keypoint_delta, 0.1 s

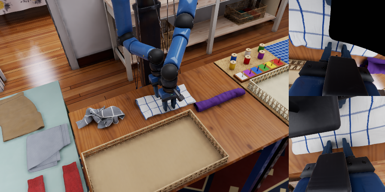R 27 856 891, 7 98 -16, -93 1 -36, 36. L 65 858 791, 0 100 -1, 93 1 36, 34. Base. Camera 872, -5 70 72, 100 7 0

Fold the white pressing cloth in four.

R499503500496500497505500501 L501504500494500500503500503 B500500500
